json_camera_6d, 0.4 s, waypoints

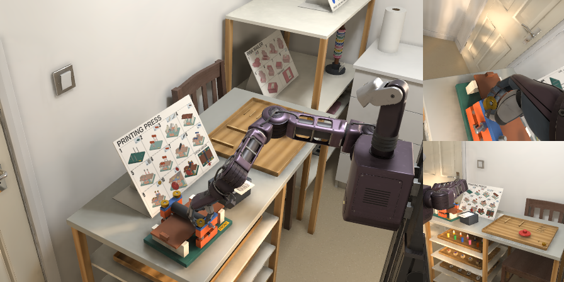R -32 252 1504, 0 84 54, -100 -3 4, 19, tips 10 25 104, 21 56 105, 5 57 105, -8 36 47, -19 35 43. Base. Camera 1153, 0 -84 -55
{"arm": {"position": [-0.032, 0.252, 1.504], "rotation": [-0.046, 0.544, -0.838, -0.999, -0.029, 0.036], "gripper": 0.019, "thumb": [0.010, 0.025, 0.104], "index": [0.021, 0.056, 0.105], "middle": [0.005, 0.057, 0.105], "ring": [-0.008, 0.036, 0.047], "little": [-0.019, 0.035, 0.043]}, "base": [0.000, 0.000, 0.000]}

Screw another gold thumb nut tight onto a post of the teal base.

{"arm": {"position": [-0.033, 0.252, 1.503], "rotation": [-0.176, 0.535, -0.826, -0.984, -0.100, 0.145], "gripper": 0.004, "thumb": [0.021, 0.053, 0.092], "index": [0.018, 0.042, 0.100], "middle": [0.005, 0.045, 0.100], "ring": [-0.008, 0.035, 0.048], "little": [-0.018, 0.035, 0.043]}, "base": [0.000, 0.000, 0.000]}
